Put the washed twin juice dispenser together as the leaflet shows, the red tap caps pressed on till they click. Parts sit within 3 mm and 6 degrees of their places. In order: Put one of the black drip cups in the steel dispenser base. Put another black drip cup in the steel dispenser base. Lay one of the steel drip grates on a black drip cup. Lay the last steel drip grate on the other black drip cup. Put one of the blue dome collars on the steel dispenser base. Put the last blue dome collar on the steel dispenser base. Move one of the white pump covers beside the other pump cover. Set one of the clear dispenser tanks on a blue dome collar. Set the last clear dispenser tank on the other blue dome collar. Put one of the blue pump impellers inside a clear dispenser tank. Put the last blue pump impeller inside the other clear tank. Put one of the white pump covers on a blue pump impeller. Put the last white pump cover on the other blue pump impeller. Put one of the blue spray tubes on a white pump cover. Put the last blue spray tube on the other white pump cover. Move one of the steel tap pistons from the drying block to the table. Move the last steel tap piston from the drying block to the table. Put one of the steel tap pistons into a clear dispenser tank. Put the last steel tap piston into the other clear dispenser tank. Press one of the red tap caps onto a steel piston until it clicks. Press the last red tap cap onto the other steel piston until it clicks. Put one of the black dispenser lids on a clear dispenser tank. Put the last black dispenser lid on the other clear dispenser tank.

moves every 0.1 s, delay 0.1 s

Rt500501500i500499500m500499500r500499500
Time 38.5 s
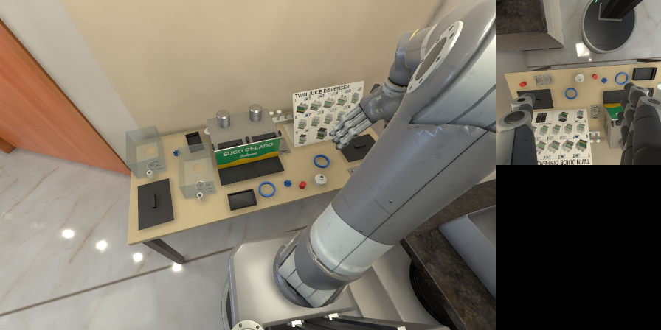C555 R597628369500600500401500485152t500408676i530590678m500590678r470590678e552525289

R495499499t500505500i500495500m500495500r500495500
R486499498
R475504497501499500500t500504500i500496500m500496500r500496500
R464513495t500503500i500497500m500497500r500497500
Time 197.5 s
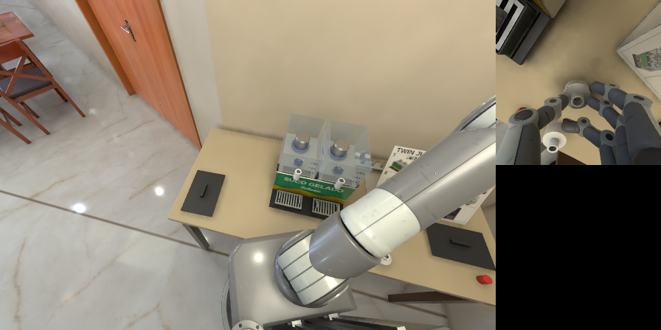C555 R638716323505600502591494540026t500473676i530531678m500522678r470484652e600556305

Rm500489497
Rm500489497
Rt500502501m500489497
Rt500504500m500488496
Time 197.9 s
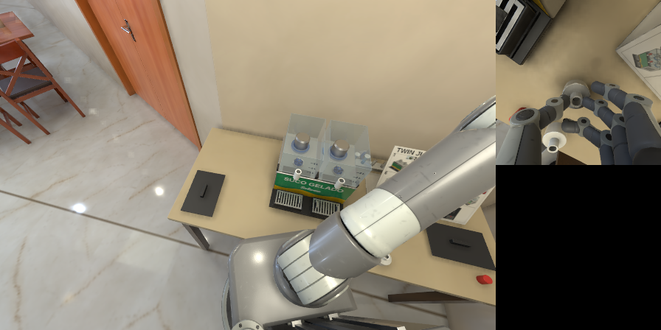C555 R638716323505600502591494540019t500473676i530531678m500515677r470484652e600556305

Rt500507500
Rt500509498
Rt500511497
Rt500512496
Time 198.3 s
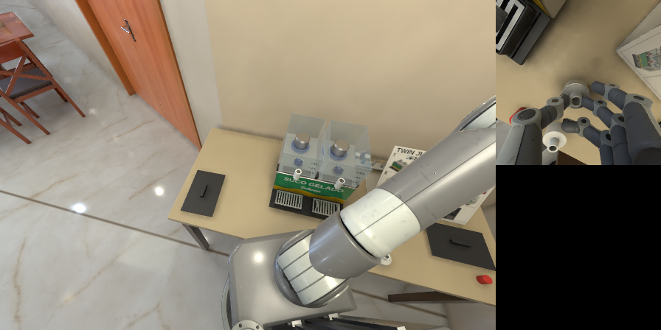C555 R638716323505600502591495540018t500474677i530531678m500515677r470484652e600556305

hold
R500498500
R500489500
R499478500
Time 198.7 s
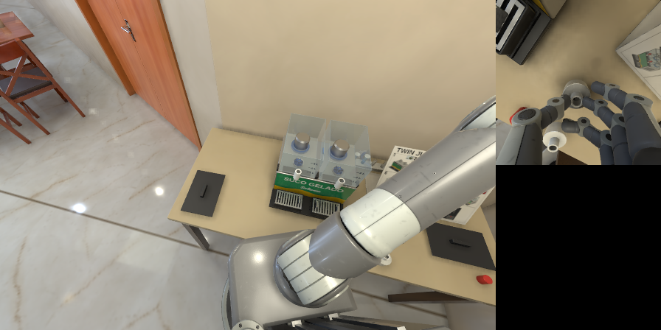C555 R638714323505600502591495540018t500475676i530531678m500517678r470484652e598555304

R499465501
R499455501
R498450502
R497449502
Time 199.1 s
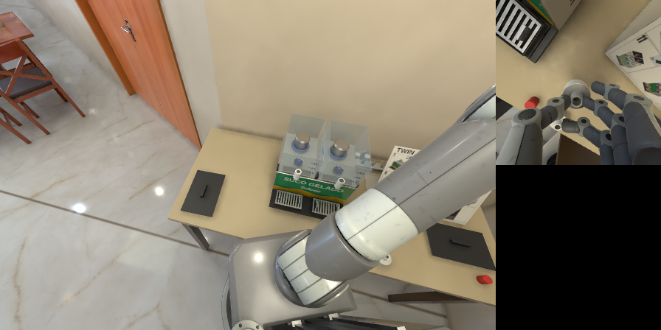C555 R637696324505600503591494540018t500475676i530531678m500517678r470484652e587542299

R497449504
R496449506
R495449507
R493449508
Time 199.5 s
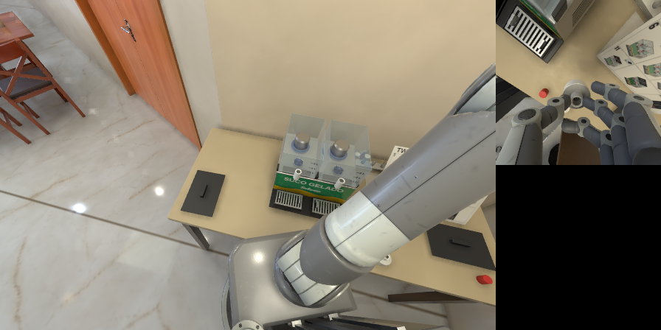C555 R635673326506600503591494540018t500475676i530531678m500517678r470484652e571532292

R491450510
R490451512500501501500
R488452515
R485453518499501500500
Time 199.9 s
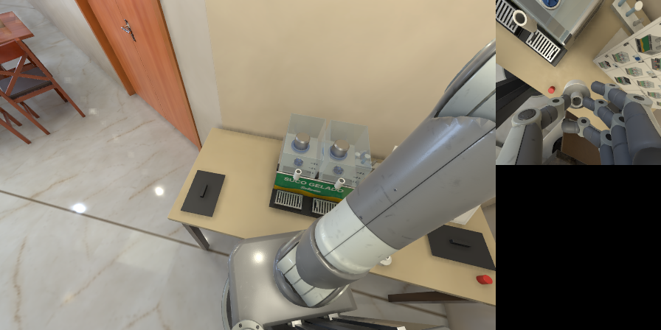C555 R630650331505600503592494540018t500475676i530531678m500517678r470484652e558525285

R482456522
R479461526500501501500
R475468530500501501500
R471475534500501500500
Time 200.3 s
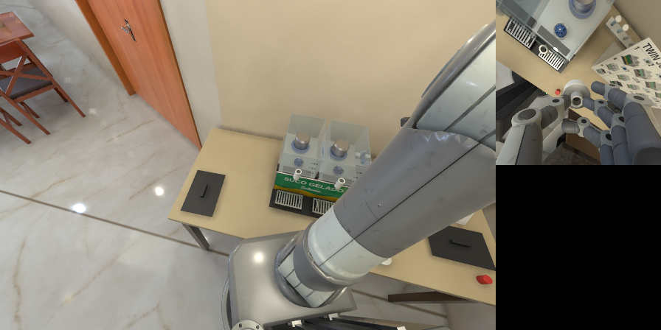C555 R621633342505600503592494538018t500475676i530531678m500517678r470484652e549523282

R468486537500501500500
R467497538500501501500
R469510538500501501500
R471522535500501500500
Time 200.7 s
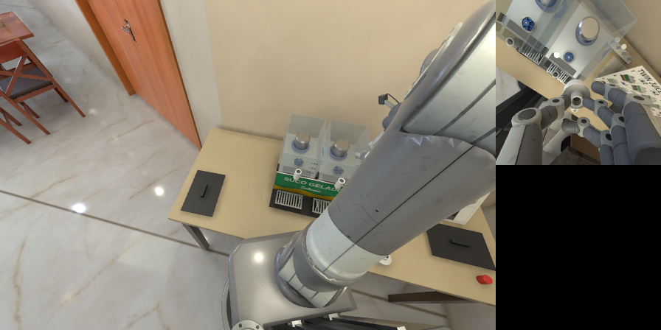C555 R606631359505600502593494536018t500475676i530531678m500517678r470484652e548523285

R476532528500501500500e511505518
R481537521
R490532512
R496523505
